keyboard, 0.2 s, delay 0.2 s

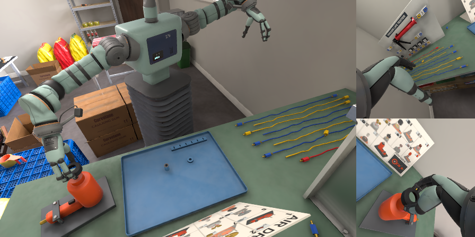R -358 411 299, 1 100 -1, 29 -1 -96, 41, tips 13 12 104, 21 66 105, 5 65 105. L 309 247 813, 0 100 0, -68 0 74, 81, tips 13 10 103, 18 -89 104, 3 -90 105. Base. Camera 609, -6 64 77, 100 10 0

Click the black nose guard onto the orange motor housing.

R> f2 x15
